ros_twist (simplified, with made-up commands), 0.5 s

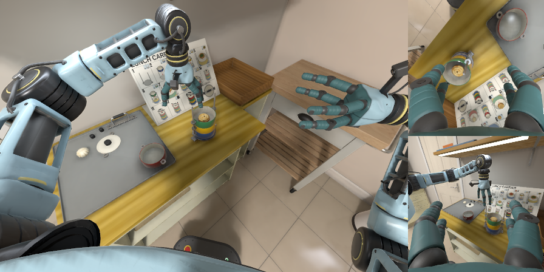R 440 -155 354, 12 99 -7, 99 -13 -3, 112, tips 19 -66 131, 19 66 131, -19 66 131, -19 -66 131. L 530 169 230, 1 0 -100, -14 99 0, 108, tips 18 62 131, 19 -62 131, -19 -62 131, -19 62 131. Base. Camera 128 15 565, 61 12 -78, 20 -98 0

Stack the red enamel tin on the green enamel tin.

right_twist: {linear: {x: 0.000, y: 0.001, z: 0.000}, angular: {x: 0.00, y: 0.00, z: 0.00}}
right_gripper: {position: 0.112}
right_thumb: {thumb_x: 0.000, thumb_y: 0.000, thumb_z: 0.000}
right_index: {index_x: 0.000, index_y: 0.000, index_z: 0.000}
right_middle: {middle_x: 0.000, middle_y: 0.000, middle_z: 0.000}
right_ring: {ring_x: 0.000, ring_y: 0.000, ring_z: 0.000}
left_twist: {linear: {x: -0.124, y: 0.117, z: -0.136}, angular: {x: -0.01, y: 0.01, z: 0.26}}
left_gripper: {position: 0.108}
left_thumb: {thumb_x: 0.000, thumb_y: 0.000, thumb_z: 0.000}
left_index: {index_x: 0.000, index_y: 0.000, index_z: 0.000}
left_middle: {middle_x: 0.000, middle_y: 0.000, middle_z: 0.000}
left_ring: {ring_x: 0.000, ring_y: 0.000, ring_z: 0.000}
cmd_vel: {linear: {x: 0.000, y: 0.000}, angular: {z: 0.000}}
